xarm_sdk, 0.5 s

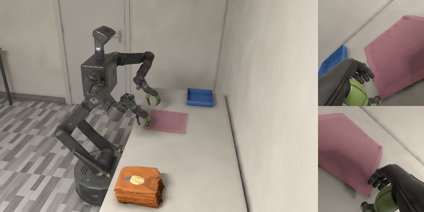R 360 -140 814, 6 -1 -100, 100 -2 6, 43, tips 15 18 124, 21 75 126, 4 76 126, -13 76 122, -28 78 109. L 389 115 844, 9 -1 -100, -100 2 -9, 43, tips 15 -18 124, 21 -76 125, 4 -76 125, -12 -76 122, -28 -78 109. Base. Camera 655 -1739 1827, -10 88 -47, 99 14 4
right.set_servo_cartesian([359.6, -140.4, 813.5, 176.5, 0.4, 89.0])
right.set_gripper_position(377)
right.move_thumb(14.8, 18.1, 124.0)
right.move_index(21.4, 75.5, 125.7)
right.move_middle(3.6, 75.9, 125.8)
right.move_ring(-12.8, 75.8, 121.9)
right.move_little(-27.9, 77.7, 109.1)
left.set_servo_cartesian([388.7, 115.5, 844.4, -174.8, -0.4, -91.3])
left.set_gripper_position(380)
left.move_thumb(15.1, -17.9, 124.2)
left.move_index(21.0, -75.8, 125.3)
left.move_middle(3.8, -75.9, 125.1)
left.move_ring(-12.3, -76.3, 121.7)
left.move_little(-27.9, -78.5, 109.3)
base.move(0.0, 0.0, 0.0)

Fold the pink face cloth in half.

right.set_servo_cartesian([362.6, -141.1, 826.9, 174.1, 0.3, 88.4])
right.set_gripper_position(374)
right.move_thumb(14.9, 18.1, 124.0)
right.move_index(21.4, 75.5, 125.9)
right.move_middle(3.7, 76.0, 125.7)
right.move_ring(-12.7, 75.9, 121.9)
right.move_little(-27.8, 77.8, 109.1)
left.set_servo_cartesian([380.5, 105.6, 829.0, -173.6, -0.3, -92.2])
left.set_gripper_position(378)
left.move_thumb(15.2, -18.3, 124.1)
left.move_index(21.0, -75.1, 125.1)
left.move_middle(3.8, -75.8, 125.1)
left.move_ring(-12.3, -77.1, 121.7)
left.move_little(-27.8, -78.3, 109.3)
